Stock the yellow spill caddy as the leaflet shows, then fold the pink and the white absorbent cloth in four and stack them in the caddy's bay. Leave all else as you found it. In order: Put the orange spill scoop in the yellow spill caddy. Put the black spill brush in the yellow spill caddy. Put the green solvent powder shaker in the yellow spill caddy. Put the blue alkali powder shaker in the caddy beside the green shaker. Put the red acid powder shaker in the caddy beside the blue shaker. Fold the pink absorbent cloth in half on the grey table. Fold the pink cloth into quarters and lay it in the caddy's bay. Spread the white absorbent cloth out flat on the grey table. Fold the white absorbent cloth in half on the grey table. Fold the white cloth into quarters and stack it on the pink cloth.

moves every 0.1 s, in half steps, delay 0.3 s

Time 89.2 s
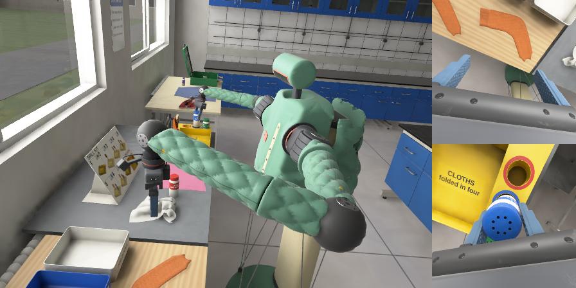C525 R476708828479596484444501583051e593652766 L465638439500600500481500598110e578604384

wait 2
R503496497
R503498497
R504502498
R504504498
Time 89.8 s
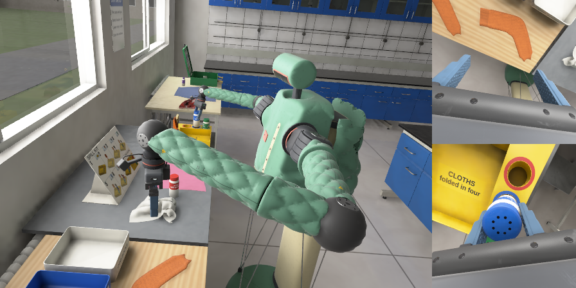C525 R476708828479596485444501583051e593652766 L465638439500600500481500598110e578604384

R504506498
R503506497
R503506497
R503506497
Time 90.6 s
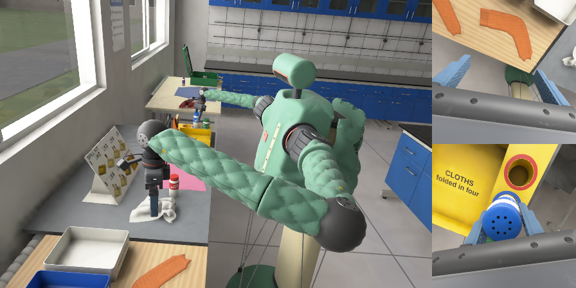C525 R477713828479596484444501583051e593652766 L466638438500600500481500598110e578604384

R503506497
R504506498
R501506499
R501508499
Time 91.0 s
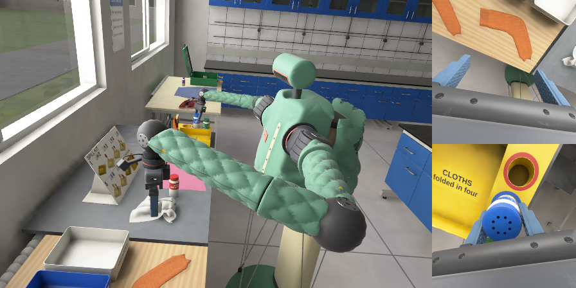C525 R476715828479596485444501583051e593653766 L466638439500600500481500598110e578604384

R501506499
R504506498
R503506497
R503506497
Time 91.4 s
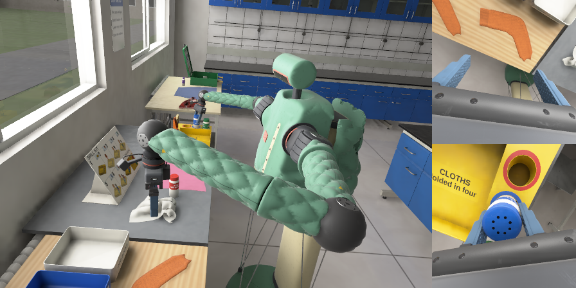C525 R476718828479596484444501583051e593653766 L465638438500600500481500598110e578604384

R501506499
R503506500
R501506499e490506499
R503506497
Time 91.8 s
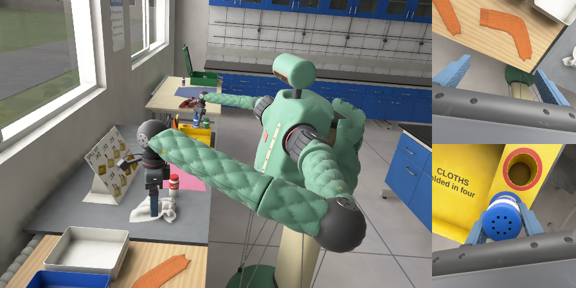C525 R477720828479596485444501583051e593653766 L466638438500600500481500598110e578604384

R503506497
R504506498
R503504500
hold
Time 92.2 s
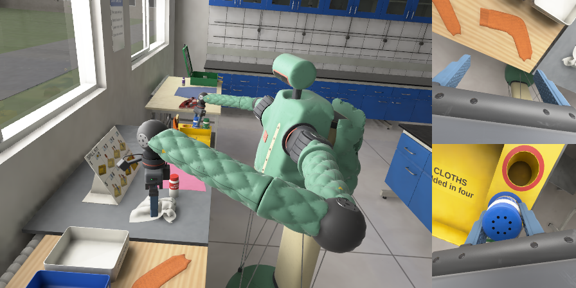C525 R476723828479596484444501583051e592654766 L465638439500600500481500598110e578605384

hold
hold
R503496500
hold
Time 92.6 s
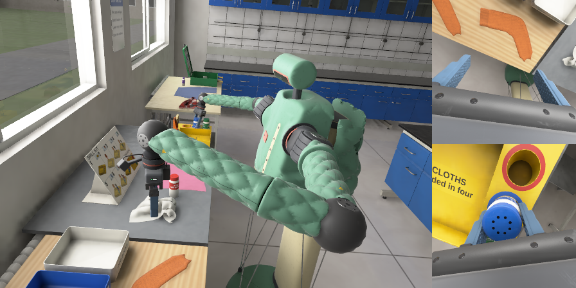C525 R476723828479596484444501583051e592654766 L466638438500600500481500598110e578605384

hold
hold
R503496497500500500522
hold
hold
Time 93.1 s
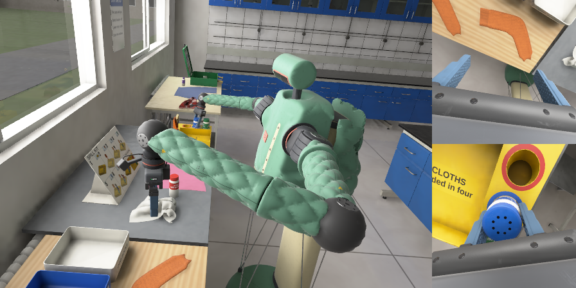C525 R477723828479596484444501583051e592654766 L465638439500600500481500598110e578605384

R501496499
hold
hold
R503494500
R509470502
